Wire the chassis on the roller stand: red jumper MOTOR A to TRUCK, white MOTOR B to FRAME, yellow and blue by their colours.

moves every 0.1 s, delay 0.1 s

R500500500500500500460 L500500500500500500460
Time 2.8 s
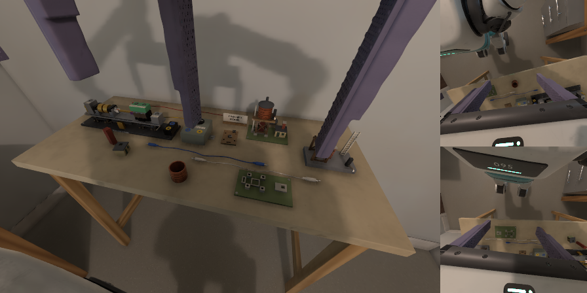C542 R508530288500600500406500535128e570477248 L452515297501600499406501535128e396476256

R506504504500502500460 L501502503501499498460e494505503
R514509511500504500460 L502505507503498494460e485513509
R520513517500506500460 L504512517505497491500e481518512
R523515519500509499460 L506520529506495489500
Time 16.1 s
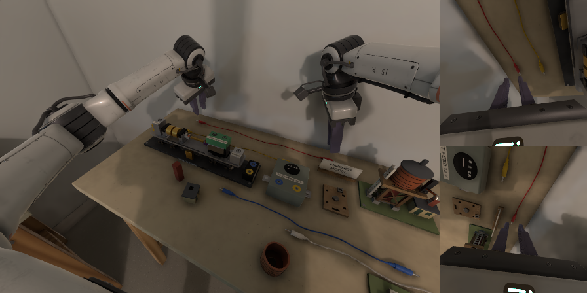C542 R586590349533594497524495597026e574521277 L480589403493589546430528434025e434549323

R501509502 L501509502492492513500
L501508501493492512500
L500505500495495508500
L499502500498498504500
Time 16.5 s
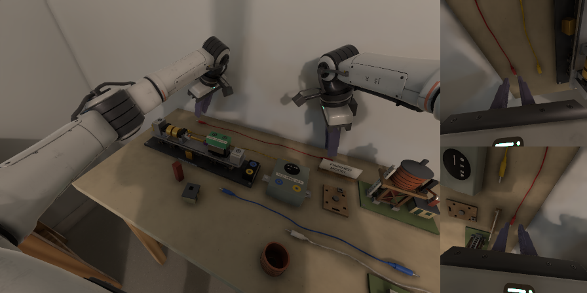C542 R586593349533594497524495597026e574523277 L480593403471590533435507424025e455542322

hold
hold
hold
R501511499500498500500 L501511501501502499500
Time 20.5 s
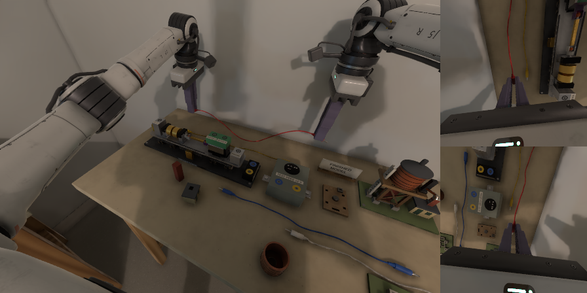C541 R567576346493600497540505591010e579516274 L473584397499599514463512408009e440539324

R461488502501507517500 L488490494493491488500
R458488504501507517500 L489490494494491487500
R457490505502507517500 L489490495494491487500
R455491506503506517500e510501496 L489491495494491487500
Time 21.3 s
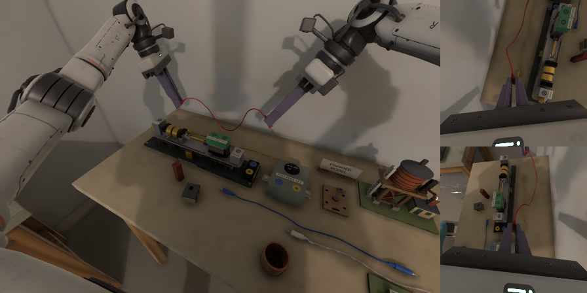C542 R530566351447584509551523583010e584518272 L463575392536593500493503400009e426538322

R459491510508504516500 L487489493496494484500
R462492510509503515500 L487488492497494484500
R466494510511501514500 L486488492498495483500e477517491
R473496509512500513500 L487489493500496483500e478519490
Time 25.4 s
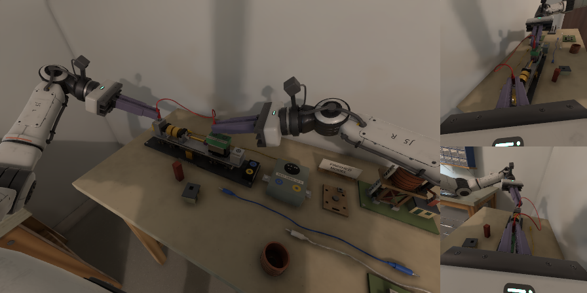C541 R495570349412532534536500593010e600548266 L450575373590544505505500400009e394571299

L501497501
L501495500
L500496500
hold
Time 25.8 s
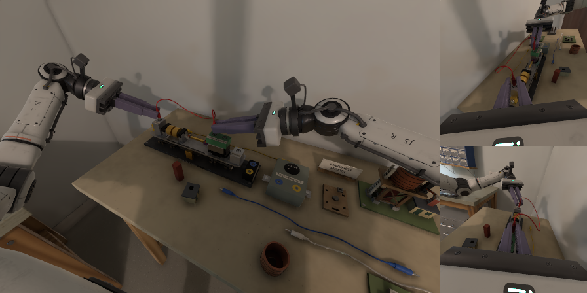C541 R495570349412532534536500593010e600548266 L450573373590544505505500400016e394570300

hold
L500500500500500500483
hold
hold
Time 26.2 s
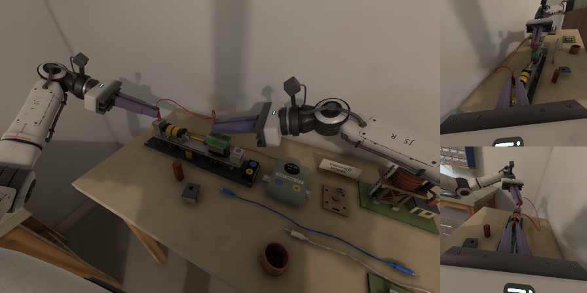C541 R495570349412532534536500593010e600548266 L450573373590544505505500400009e394570299

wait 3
R500507500 L500506500
R500512500 L500511500
R499514500 L500515500
R499516500 L501516500
R499518500 L501517501
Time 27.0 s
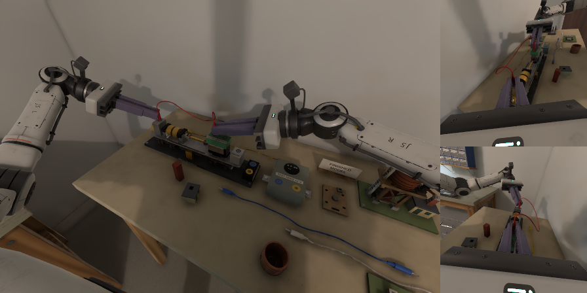C541 R495571349411531535536499593010e600550266 L450575373590542505505502400009e393571299

R499518500 L501516501
hold
R499516500 L500517501
hold
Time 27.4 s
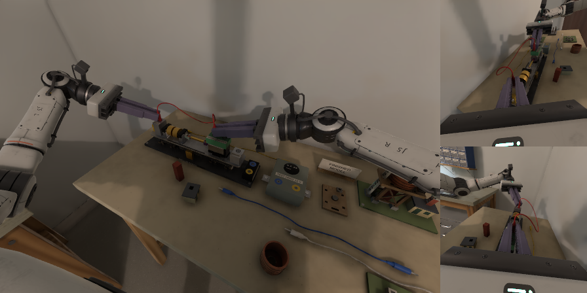C541 R495572350411530535536499593010e600552266 L450576374591541506505502400009e394572299

hold
R499510500 L500510501
R499505500 L500505500
R499501500 L500501500
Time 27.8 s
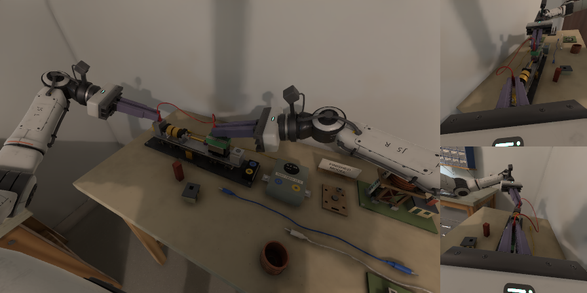C541 R495572350411530535536499593010e600551266 L450576373591541505505502400009e394572299

R500498500 L500498500
R500497500 L500497500
hold
L500497500
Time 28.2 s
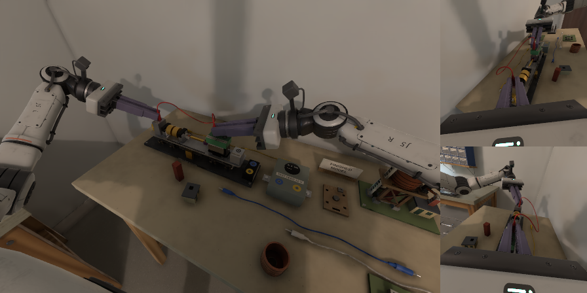C542 R495572349412533534536500593010e600549266 L450575372590544504505500400009e394571299

hold
hold
hold
R500499499500500500500
hold
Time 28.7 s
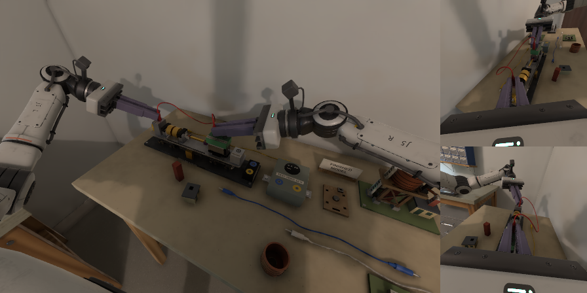C542 R495572349412534533536500593010e600548266 L450576372590544504505500400009e394571299

hold
hold
R500499499500500500510 L500497500500500499510
hold
hold
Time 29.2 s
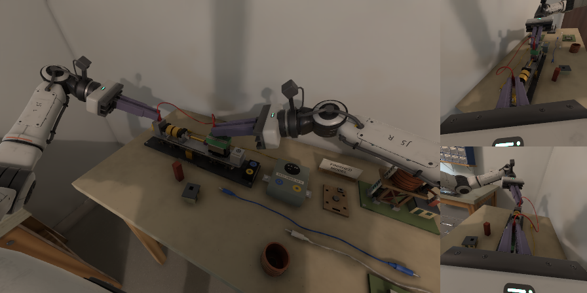C542 R495572349412534533536500593010e600548266 L450576372590544504504499400009e394570299

hold
hold
hold
R504500499500500501500 L495500499
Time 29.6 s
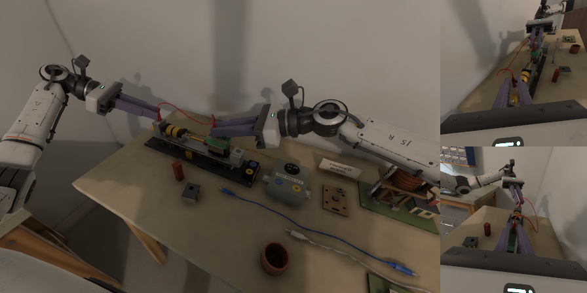C541 R495572349412534534536500593020e600548266 L450574373590543504505500400019e394570299

R512494495 L486489497
R519490491500500500500 L482481493
R523491488499500497500 L488481488
R527497483497499494500 L500485480500500501500
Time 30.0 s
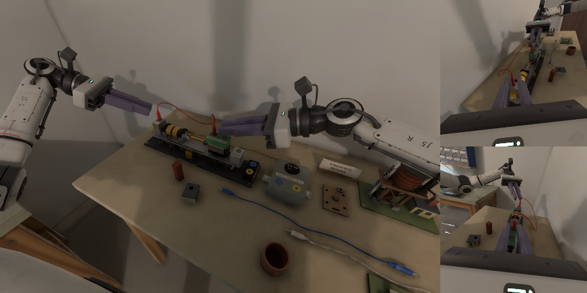C542 R501569346412534534536500593020e603547263 L445569371590543504505500400019e392568299

R534502476495498491500 L513485470
R540505470494498488500 L523485462501501503500
R542506468494498487500 L529487459501503506500e490504486
R541507468494498488500 L531489459501505509500e495499494
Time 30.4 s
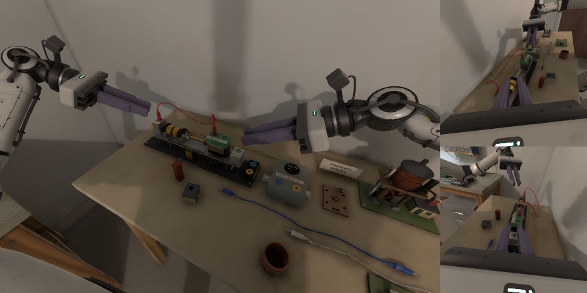C542 R517569335418549529534502594020e613539254 L451562357588547504504501400019e385569291

R541508469494498488500 L533492461502505510500
R540508468494499488500 L534492461502505510500
R540508468495499489500e514485472 L535493461502505509500
R540508468495499489500 L535494462502505509500
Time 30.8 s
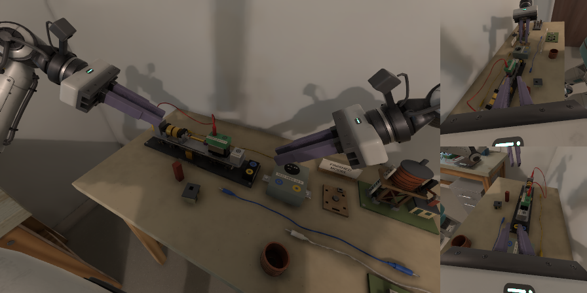C541 R537573319428566523533504594020e623530238 L468558337579562500496505400019e383566290

R540507467495499489500 L536495463502505510500
R540507467495499488500 L537495465502505510500
R541507467495499488500 L538497465502505510500
R541507467495500488500 L538499466502504510500
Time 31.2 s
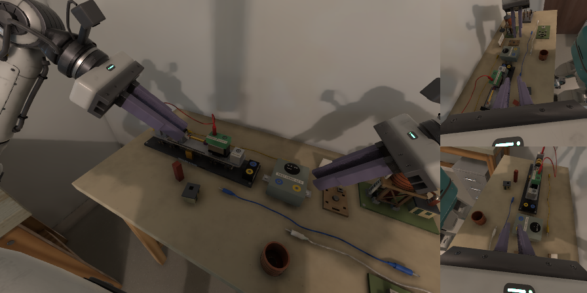C541 R552576306439577518533504594020e627528228 L482556323569572497489507401019e386561297

R541507466495500488500 L539500467502504511500
R542507465495500488500e505497470 L540502467503505511500
R543507465495500487500e504497471 L541505469503505511500e550476532
R543506465495500487500 L541508471503505512500e547466526
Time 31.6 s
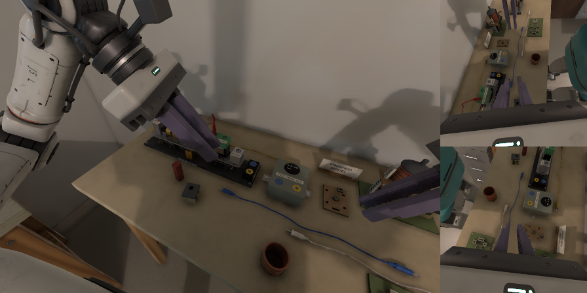C542 R573579289456589512535505594020e630527211 L501558306553585496480508402019e411552317

R543507464495500486500 L541512474503505512500e551469521
R544508464495501486500 L542517477503505512500e554470515
R543508465495502486500 L541521481503505513500
R542508466494502485500 L541525484503505513500e559478503
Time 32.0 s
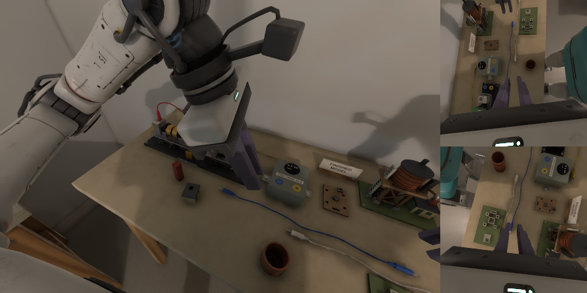C542 R590582275473596507537504593020e631529201 L517564296537593497472509405019e429541323

R541509467494502485500 L540529488503505514500e555478498
R540509468494502485500 L538532492504504514500e556485493
R537510470494502484500 L536534494504505515500e558494488
R532511475494503484500 L531534495504505516500e555490483
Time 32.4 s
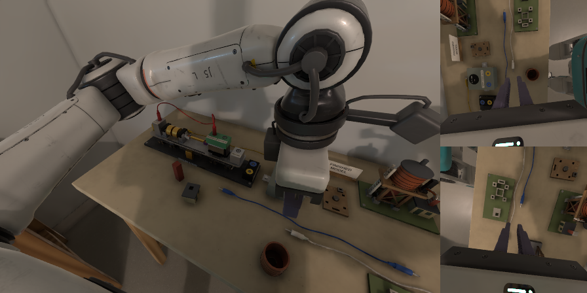C541 R610586258498600498542502591020e630534188 L536579291511599502462506408019e462531320

R525512481494504484500 L524532498504505516500e549489480
R517513486495503486500 L517528499504505515500e544496479
R509515492497501491500 L510524499503504514500e535495480
R503514497499501496500 L505518500502503511500e526494483
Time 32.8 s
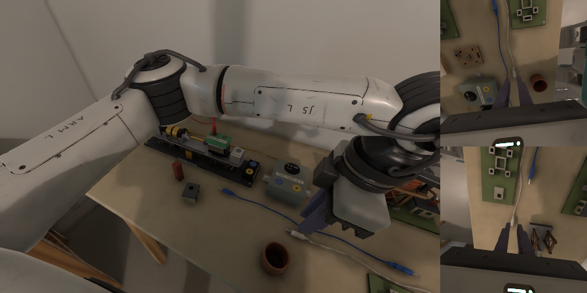C542 R617591252517598491545500589020e629535187 L543590290489599508455502411019e478528313

L502509501501501505500
R500501500 L500502500500500501500
L500500500
hold
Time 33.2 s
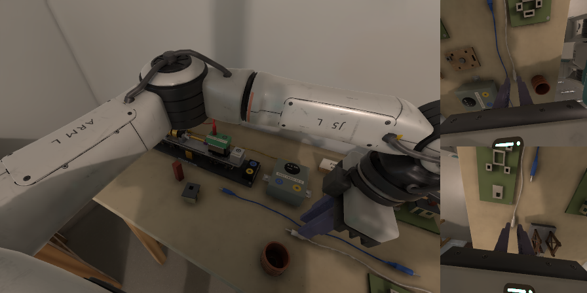C542 R618594252519598491546499589020e629536187 L544594290481598510454500411019e485527309

hold
hold
R500510499499498500500 L499510499500499500500
R500520499499497500500 L498520498500498500500
R500520499 L499520498
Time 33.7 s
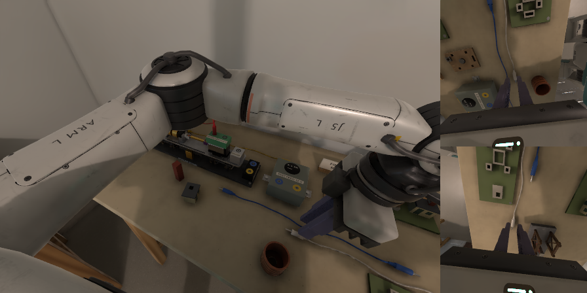C541 R618596251519598491545500589020e629536187 L544595290482598509454500411019e485527309

R500514499 L500514499
R500509500 L500509500
R499506500 L500506500
L500504500
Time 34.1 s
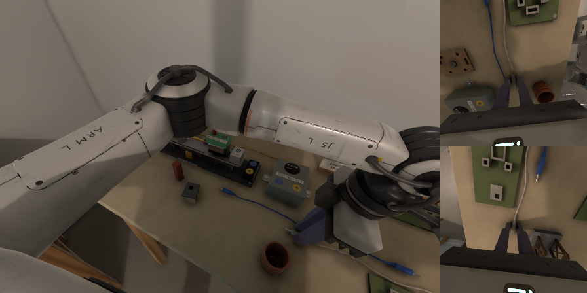C542 R618602251519598490544500590020e629537186 L543602290481598509455500411019e485531309

hold
R500503500500500501480 L500501500500500500480
hold
hold
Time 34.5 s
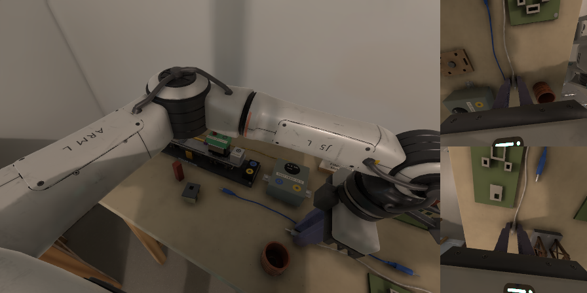C541 R618602251519598491544500590020e629537186 L543603290482598509455500411019e485531309

R499503500500500500500
hold
hold
hold
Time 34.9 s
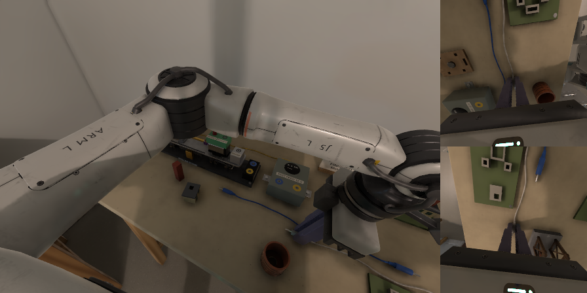C541 R618602251519598491544500590010e629537186 L543603289482598509455500411009e485531309

hold
R498495500 L502492501504494497500
R497488502500500502500 L502483500507487493500
R496483505501501505500 L501480500508485492500
R494483506501502509500 L500482502508485492500
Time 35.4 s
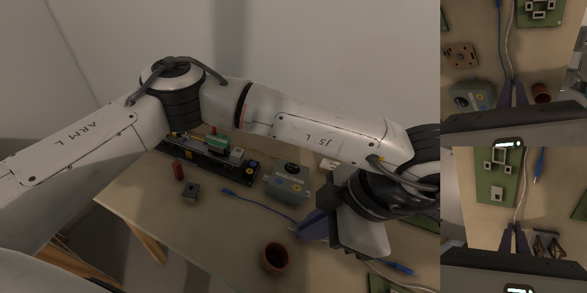C542 R617599252517598491544500590010e629537186 L544598289487598514467509406009e484528310

R492485508502503512500 L499483505508485492500
R489487510502503513500 L497483507507486492500
R485487514501503514500 L495482509507486493500
R482487518501503514500 L494482512508485493500
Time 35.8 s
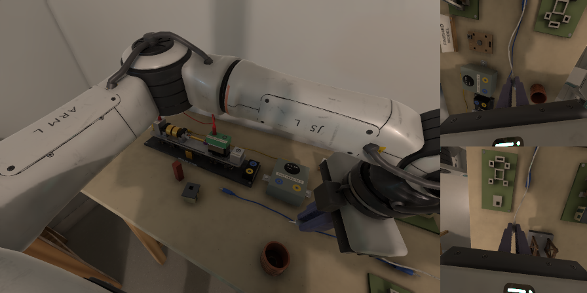C541 R613593256498600493547507588010e629536187 L543591292495597524490523403009e480522311

R479487521502503514500 L493482514508485492500
R476486523502504515500e501489515 L491482516508486492500
R473486525502504515500e502491517 L489481519509486492500
R472486528502504515500e501492520 L488481520509486492500
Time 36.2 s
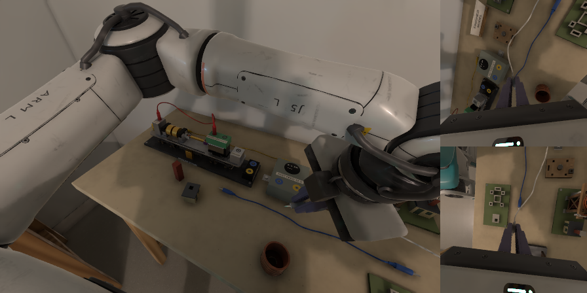C542 R603586266476597496549516586010e630532194 L539583298500594535515535407009e475516312

R469488529502504516500 L488481521508486492500
R468486532503504516500 L488482522508486492500
R466486533503504516500 L488481523509486492500
R466487534503504516500 L487482525510487492500e484481498
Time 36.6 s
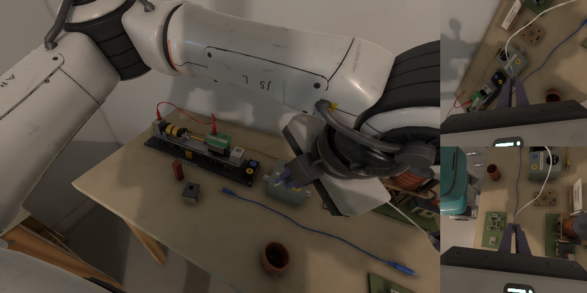C542 R587579281451587502549526583010e631529206 L533573309503587549542543420009e466509313

R465487536503504516500 L487483525509487492500e482476495
R464487537504504516500 L487483525509487491500e483482496
R463488537505505515500 L487484526510488491500
R463488538505505514500 L487485527511488491500
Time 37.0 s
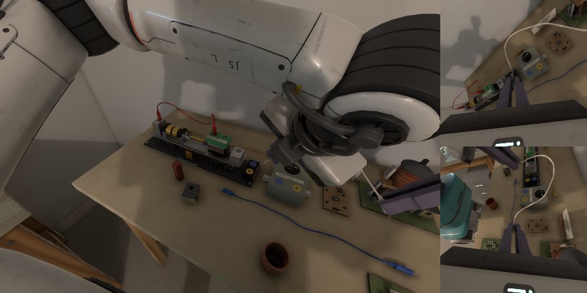C542 R573575295434575508547533582010e630528214 L528566319504580560560546435009e460502312

R462489538506504514500 L487485526511488490500
R462490539507504513500 L486486526510489490500
R463491539508503512500e493507526 L486487526511490489500
R463492539509503511500e492506525 L486489525511491489500
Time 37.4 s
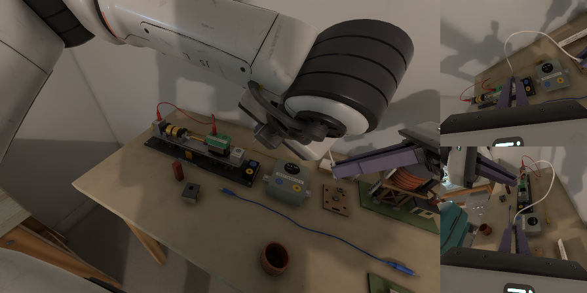C542 R555569314420557519544535583010e627532229 L522559333504567574579543457009e451500312

R463494539510503510500 L487490524511491489500
R464495538510502509500 L487490523512492488500
R465497537511501508500 L487492522512493488500
R466498535512501506500 L487493521511493488500
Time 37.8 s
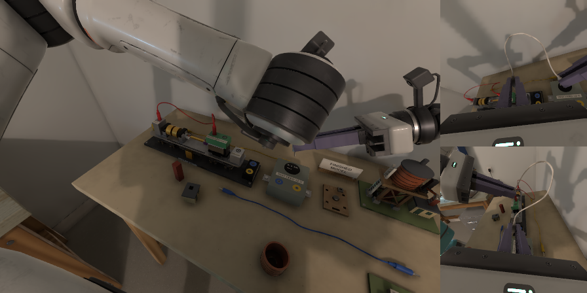C542 R540567329414543527542530586010e623535238 L516556342505554584589535472009e447500313

R469499533513500505500 L487494520511493487500
R471500531514499505500 L488496518512494487500e492504503
R474502528514499504500 L490498516512495487500e497496498
R477503525513499503500 L491498513511495486500e500494497
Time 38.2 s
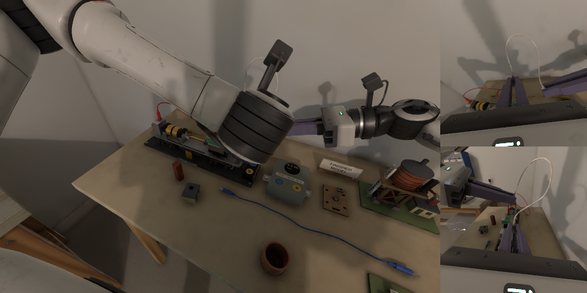C542 R527567344411530533539516591010e616544250 L511554350505537593597520486009e442502315

R482504520513498503500 L493500510510496486500e505495497
R486506516512498502500 L495503509510497487500e509499500
R491510510507499501500 L497508506507498491500e508505503
R494511506 L497511503
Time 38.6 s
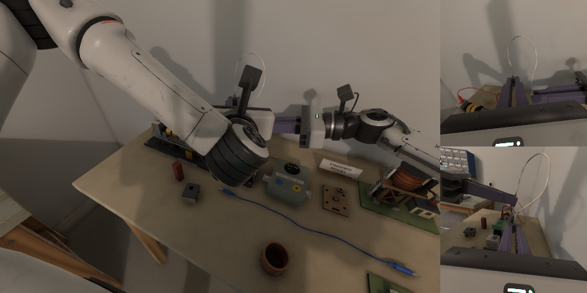C542 R519569352409521535536501593010e608553258 L508555355506521597600502493009e444501314

R497508503 L498507501
hold
hold
R498502494 L495505489e507492495
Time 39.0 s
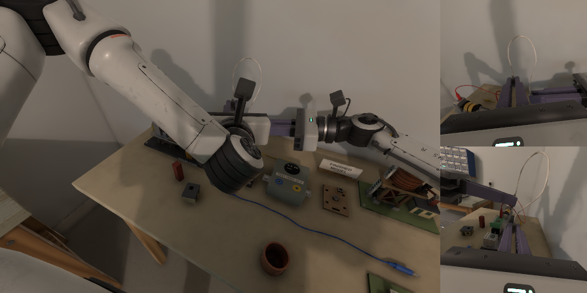C542 R518572353409521535536500593010e606555259 L508557355506520598600500494009e445503315

R495503489 L490511479e513490493
R494502487 L489519477e520494494
R495502489 L490524482e523502498
R497502493 L495517490e515505501
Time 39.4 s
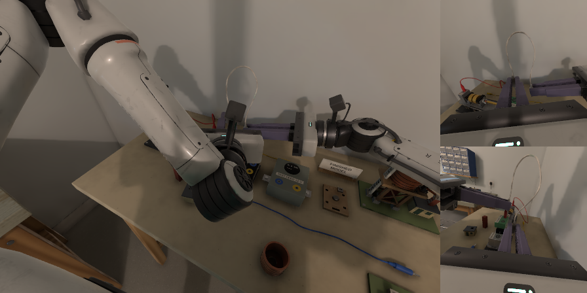C541 R516573349409521536536500593010e608555257 L504563348506520598600500493009e450500313

Le504503501
hold
hold
hold
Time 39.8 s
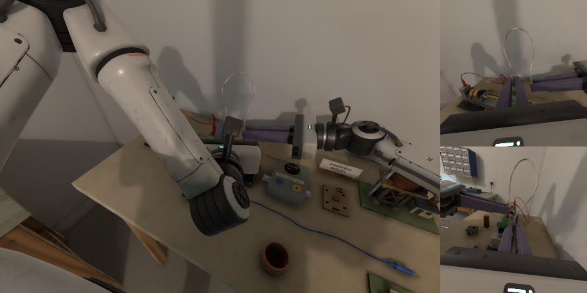C542 R516573348409521535536500593010e609556256 L503566346506520598600500494009e454501313

L500500500500500499500
hold
hold
R495500491 L499500500
R491500482
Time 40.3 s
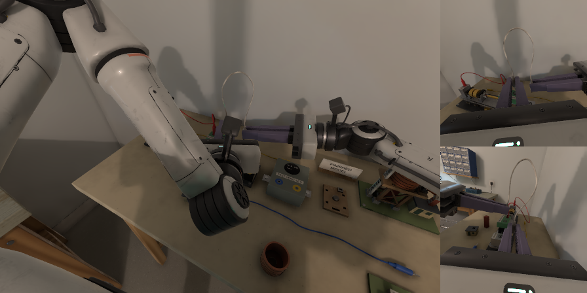C542 R516573348409521535536500593010e609556256 L503566346506520598600499494009e454501313

R491501482 L499501499
R492502486 L499502499
R495504492 L499504500
R499505497 L500505500
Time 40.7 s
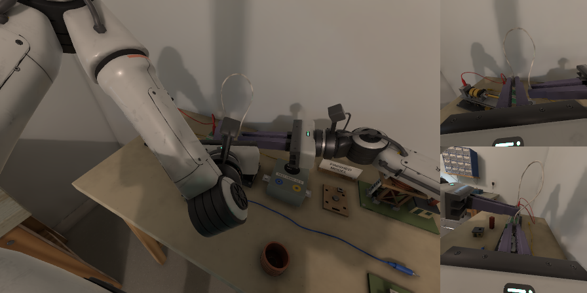C541 R512574341409521536536500593010e612556252 L502566346506520598600499494009e454502313

R501505500 L501506500
R500506500 L501506500
R499507500 L500506500
R500507500 L500506500
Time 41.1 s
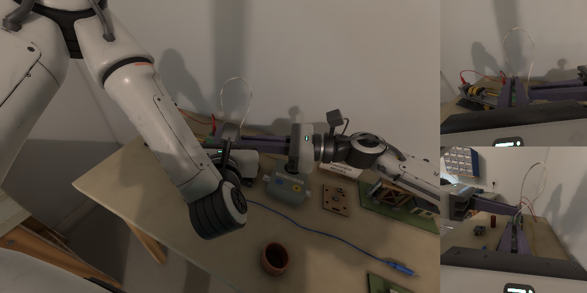C542 R511576340409521535536500593010e612557252 L502569346506520598600499494009e455503314

L500505500
hold
hold
hold
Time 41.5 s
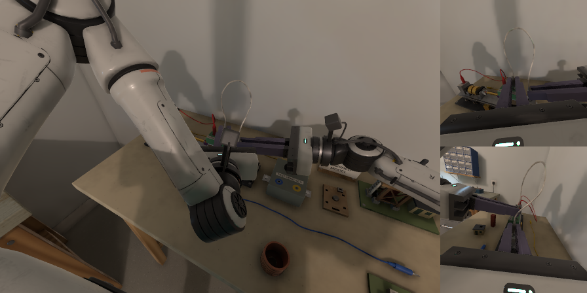C541 R512577340409520536536500593010e612559252 L502570346506519598600499494009e456505314

R500507500 L500507500
R500511500 L500511500
R500513500 L500514500
R500515500 L500516500498500501500
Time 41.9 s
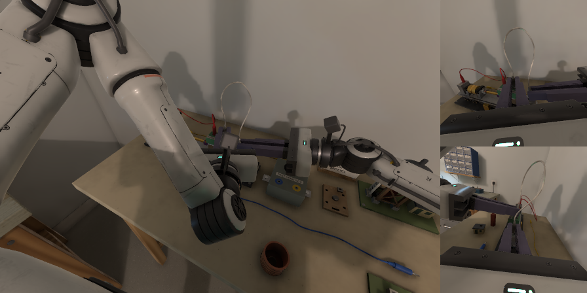C541 R512579341409519536537499593010e611561252 L502571346506517598600499494009e458507315

R500517500e499500501 L500518501
R499517500e500499501 L500520501
Re500500501 Le501502500
hold
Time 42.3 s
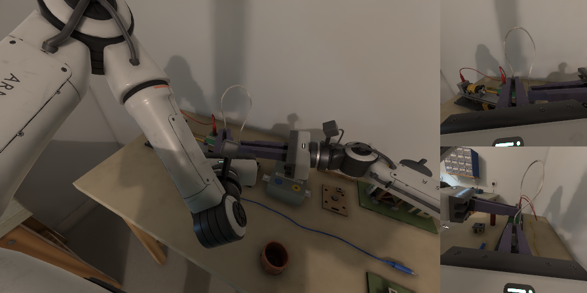C541 R512580341409518536537499593010e611561253 L502572346505515599600499495009e460508316

hold
R499510500 L500510501
R499505500 L500505501
R499501500 L500501500
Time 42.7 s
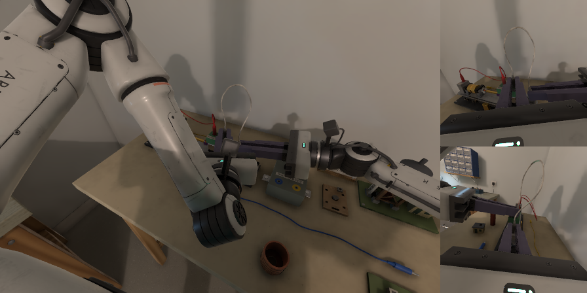C541 R512580341409519536537500593010e611561252 L502572346505517598600500495009e460508315

R499498500 L500498500
R500497500 L500497500
hold
hold
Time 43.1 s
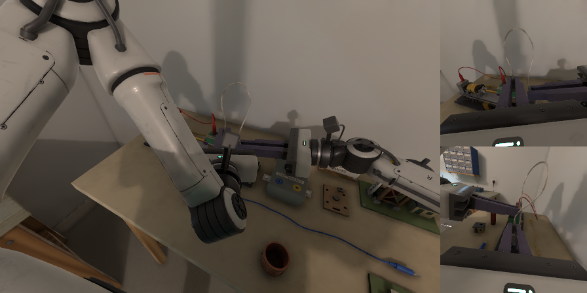C542 R511579340409521535536500593010e612558252 L502572346506521598600500494009e457505314

hold
R500499499500500500500 L500499499500500500500
hold
hold
hold
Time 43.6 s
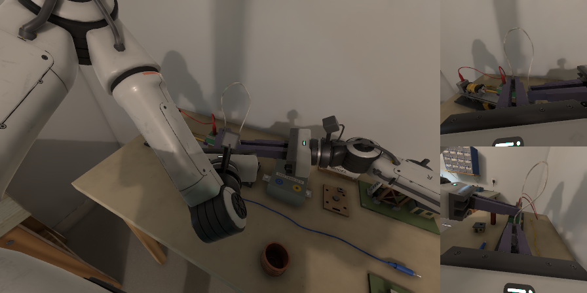C542 R511580340409522535536500593010e612558252 L502572346506521598600500494009e457505314

R500499499500500500510 L500499499501500500510
hold
L500499499500500500500
hold
hold
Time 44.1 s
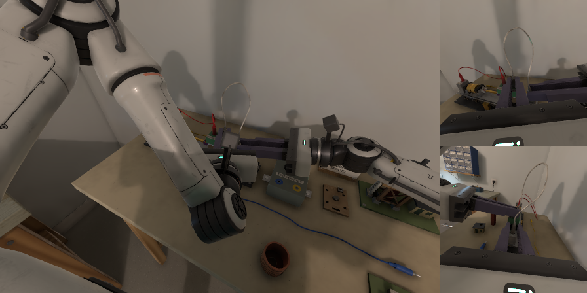C542 R511579340409521535536500593020e612558252 L502572346506521598600500494009e457505314

hold
R503500499 L500501499499501502500
R509495497 L499498496496503508500
R515491494500500499500 L498495491493504514500
